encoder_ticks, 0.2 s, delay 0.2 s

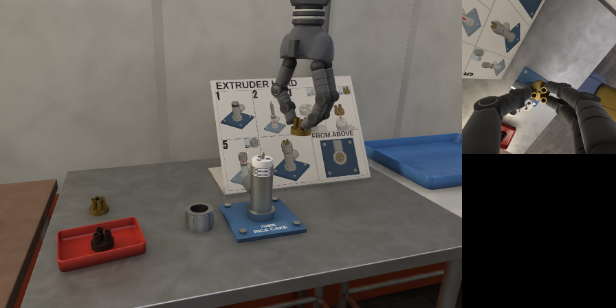R joints 132 29 -122 102 -73 33 -36, 760 -161 225, 0 0 -100, -97 -24 0, 24, tips 0 -24 176, 15 21 178, -15 23 178. Torso joints 519. Camera 208 360 401, 80 -51 -33, -53 -85 1
3553,2375,659,3205,1213,2427,1636,24,0,-24,176,15,21,178,-15,23,178,519

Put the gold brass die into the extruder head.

3548,2293,669,3156,1240,2460,1814,9,0,-14,173,15,13,175,-15,15,175,520
